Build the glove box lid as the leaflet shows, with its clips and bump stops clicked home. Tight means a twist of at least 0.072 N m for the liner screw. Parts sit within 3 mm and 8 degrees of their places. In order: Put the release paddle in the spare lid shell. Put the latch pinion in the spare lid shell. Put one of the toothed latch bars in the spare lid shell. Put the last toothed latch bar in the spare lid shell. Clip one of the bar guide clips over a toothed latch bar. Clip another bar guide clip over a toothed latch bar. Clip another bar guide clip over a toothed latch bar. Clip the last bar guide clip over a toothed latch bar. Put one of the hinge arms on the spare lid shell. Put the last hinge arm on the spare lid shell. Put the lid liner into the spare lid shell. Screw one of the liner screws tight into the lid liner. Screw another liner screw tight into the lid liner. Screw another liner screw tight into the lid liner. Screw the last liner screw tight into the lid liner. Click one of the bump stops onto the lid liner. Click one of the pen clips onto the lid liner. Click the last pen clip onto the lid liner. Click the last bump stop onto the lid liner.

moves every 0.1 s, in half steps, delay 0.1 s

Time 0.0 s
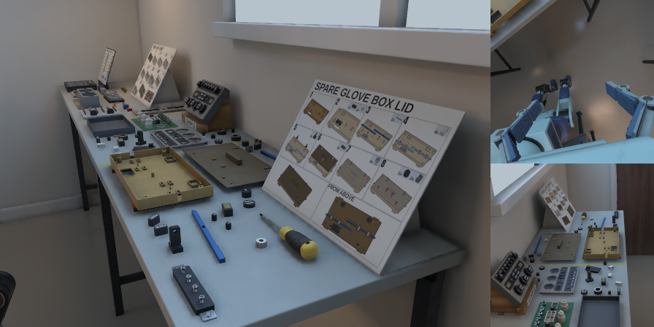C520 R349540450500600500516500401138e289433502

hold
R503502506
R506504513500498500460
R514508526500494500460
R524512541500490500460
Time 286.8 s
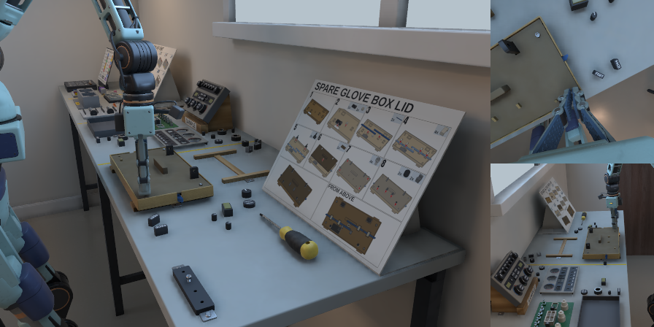C520 R442591471498600494521494403005e400452509

R502500500500504500500
R502502500500532498500
R502502500503560496500
R502500500503578494500
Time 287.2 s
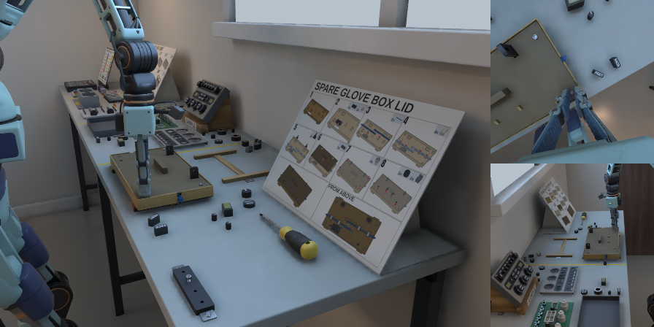C520 R442592471498600494506494400013e401453511

R500500498503590494500
R498500500505594497500
R500500500505592497500e510514526
R502500498503584496500
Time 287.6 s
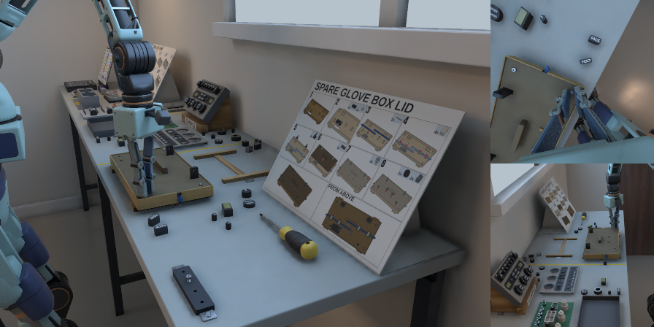C520 R442591471499600498442498419013e403455515

R500502500502572498500
R500504500502542500500
R500506500
hold
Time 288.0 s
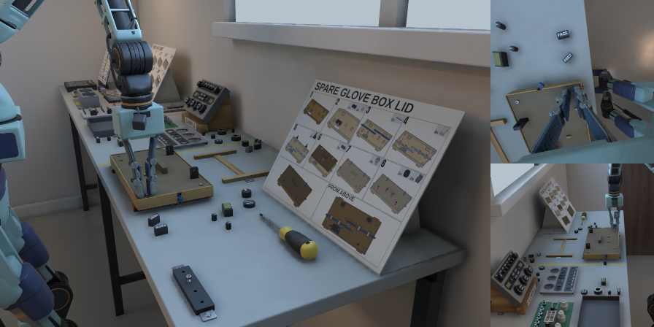C520 R442592471500600500413499451013e405457518

R500502500
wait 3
R500500498
hold
hold
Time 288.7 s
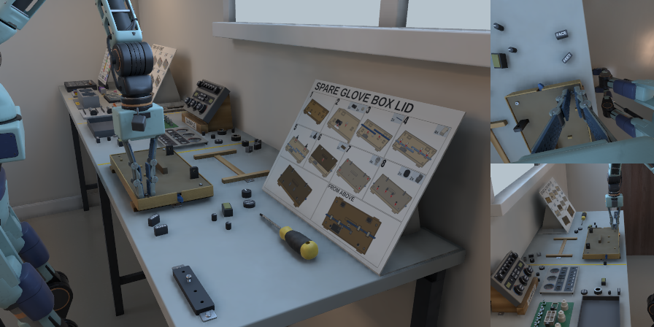C520 R442592471500600500413499450013e405457518

hold
R500500500500500500487
hold
hold
hold
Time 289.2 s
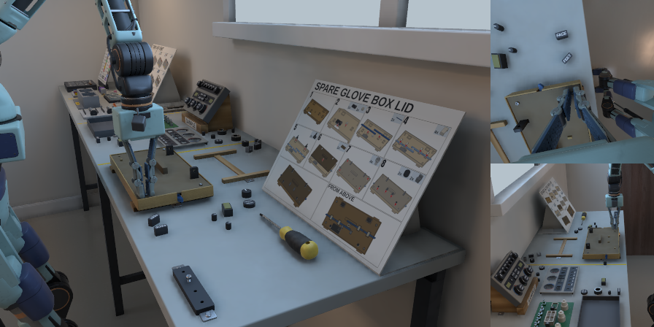C520 R442592471500600500413500450009e405457518

hold
hold
R500500500500504500500
R500502500500512500500
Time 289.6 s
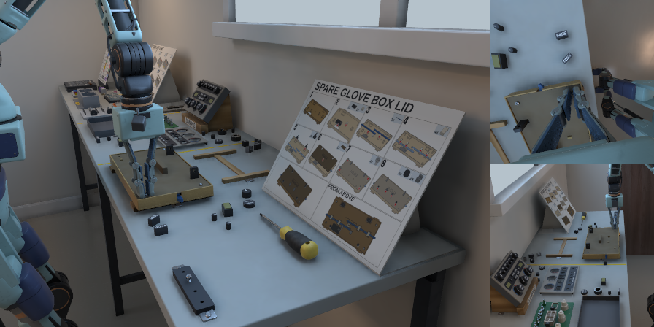C520 R442592471500600500413500450008e405457518

R500502500500518500500
R500502500500518500500
R500502500500518500500
R500502500500518500500
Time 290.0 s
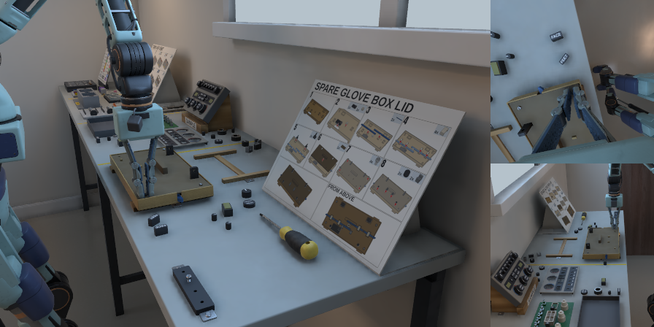C520 R442592471500600500408500461008e405458519

R500502500500518500500
R500502500500518500500
R500502500500518500500
R500502500500520500500
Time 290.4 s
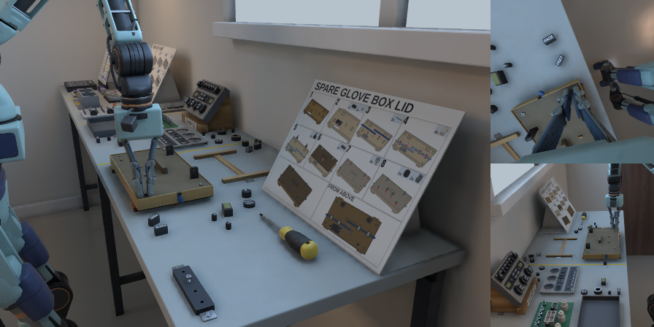C520 R442592471500600500403500475008e406459520

R500502500500516500500
hold
hold
R500500500500500500510
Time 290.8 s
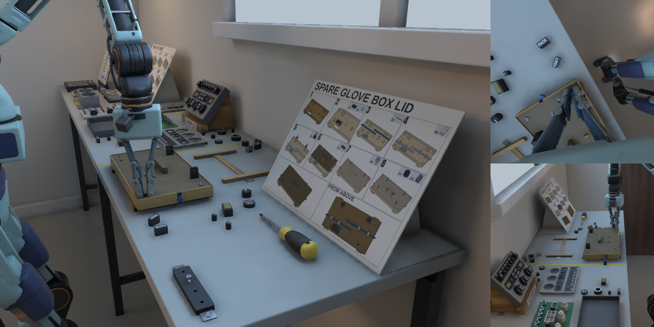C520 R442592471500600500401500483008e406459521

R500498500500492500505
R500496500500464500500e495492493
R500496500498432500500
R500498500498408500500
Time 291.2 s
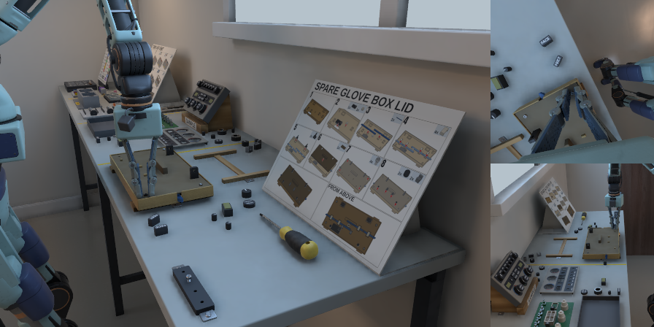C520 R442592471500600500406500465013e405458519

R500500502500396502500
R500500500498392502500
R502500500498394502500
R502500500500394502500e493488470
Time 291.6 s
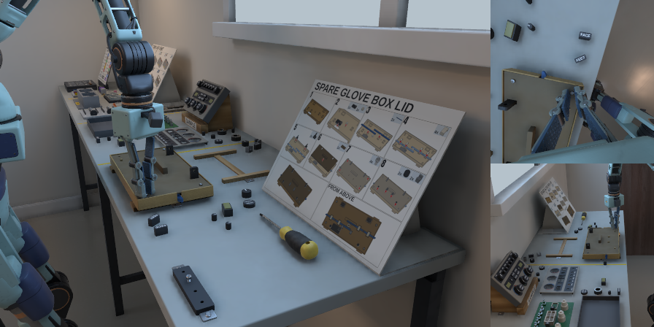C520 R442591471500600498458498409013e402453511

R500500500499394504500
R500500500497392504500
R500500500499392504500
R500500500499392504500
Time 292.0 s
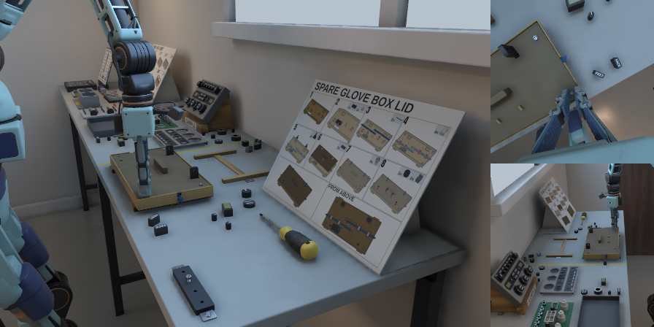C520 R442591471499600496537497407013e400451504

R500500500499394504500
R500500502499394504500
R500500500499392504500
R500500500499394506500e494496477
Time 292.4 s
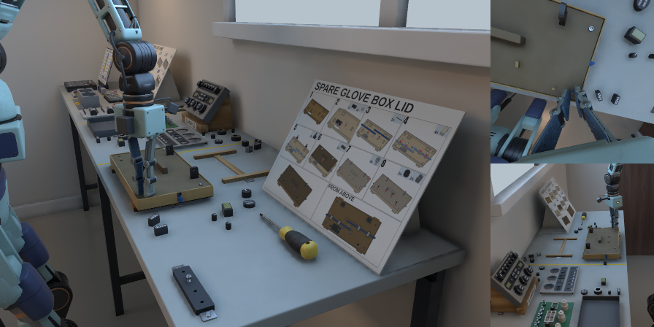C520 R442592471499600495593499464013e398449497

R500500502499396506500
R500502502499404506500
R498504498499420504500
R500504500500452502500
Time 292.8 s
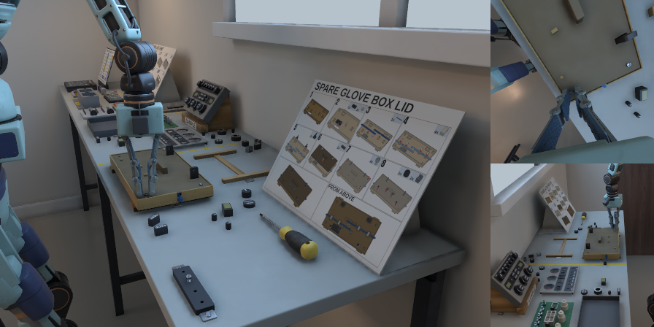C520 R442592471499600494593504537013e397449492

R500502500500484502500
hold
hold
R500502500500500500495
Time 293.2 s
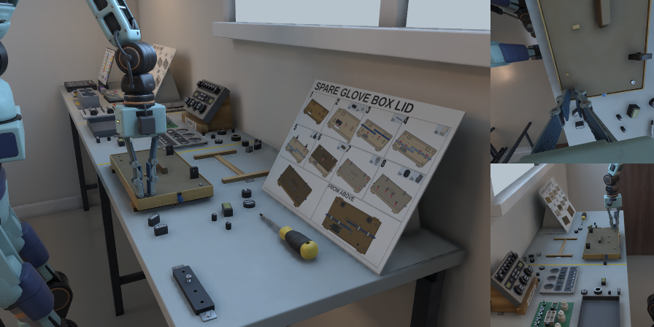C520 R442592471498600493587505550013e397449492

hold
hold
hold
R500500500500508500497
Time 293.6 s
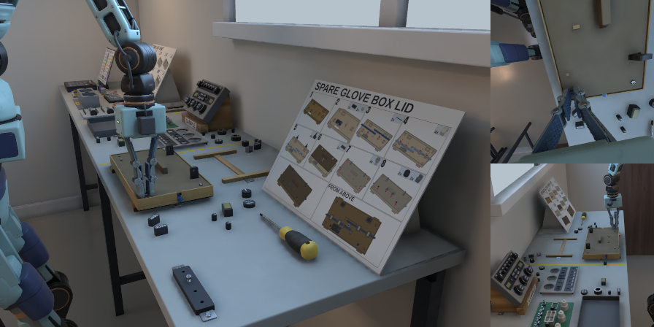C520 R442592471499600493586505550008e397449492

R500500500500536498500
R498500500501566496500
R500500500499588494500
R500500502499600494500e508504540
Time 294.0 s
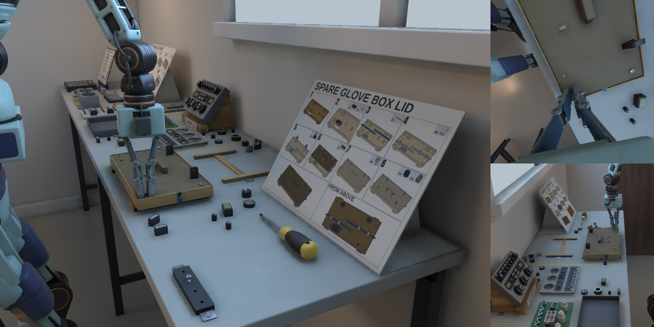C520 R442592471499600494598502517008e398449495

R500500502499602494500
R500500500497604493500
R500500500499606496500
R500500500499606494500
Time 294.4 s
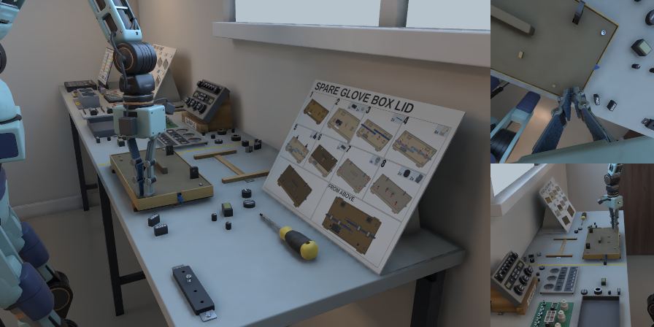C520 R442592471499600493582497443008e400451503

R500500500499604494500
R502500500499602494500
R502500500499604494500e511516544
R500500500497604493500
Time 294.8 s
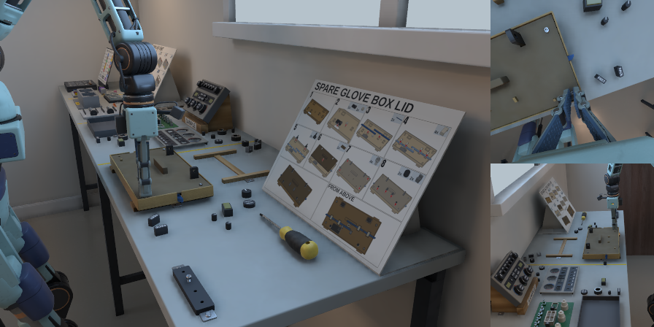C520 R442592471499600494516495401008e401453511

R500500500497604493500
R500502500499606494500
R500502500499604496500
R498504498499602496507
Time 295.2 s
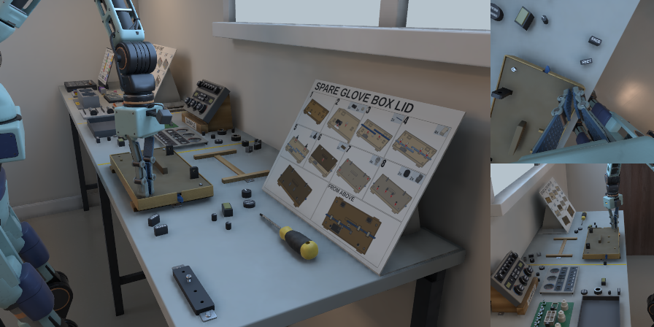C520 R442592471499600494441494420000e403457520

R500504500499594494500
R500504500499580496513e510524536
R500504500498548498500
R500504500
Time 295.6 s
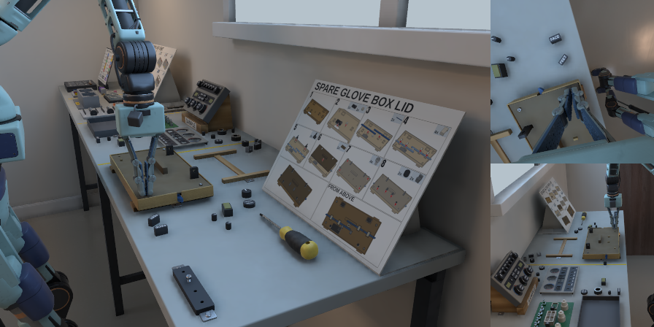C520 R442591471498600494404497472012e405461527

R498500498504486501500
R498500498508470499500
R500500498508466499500
R500502500506468499500
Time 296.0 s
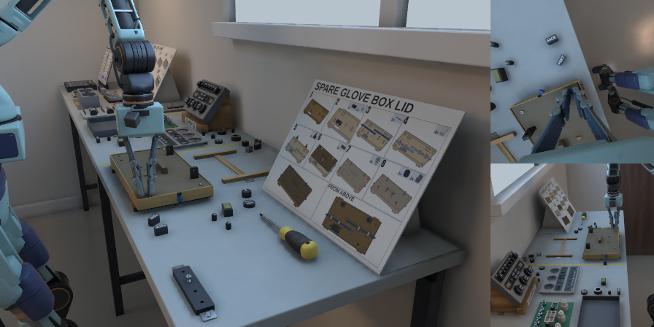C520 R442591471500600497408499462013e404458521

R502506500504478499500
R500506500502492500500
R500504500
hold
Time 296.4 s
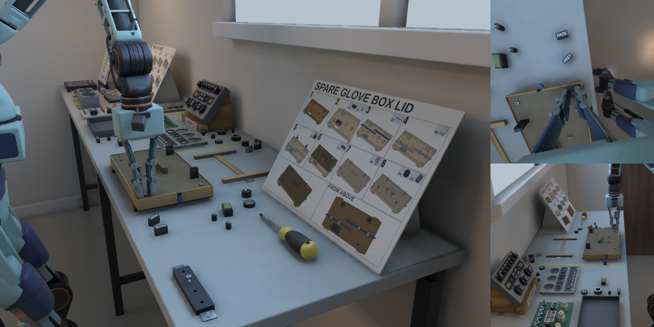C520 R442592471500600500413500450013e405458519

hold
R500502500
R500500500
hold
hold
R500500500500500500487
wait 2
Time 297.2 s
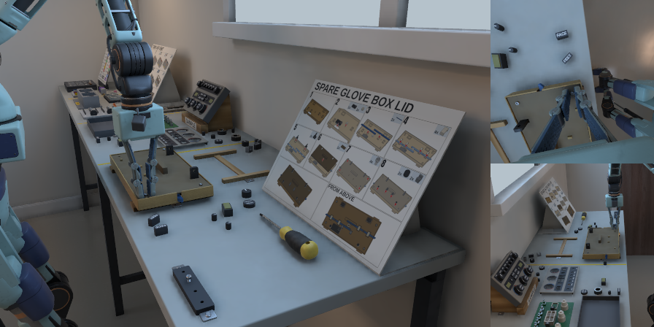C520 R442592471500600500413500450009e405458519

hold
hold
hold
R500500500500504500500
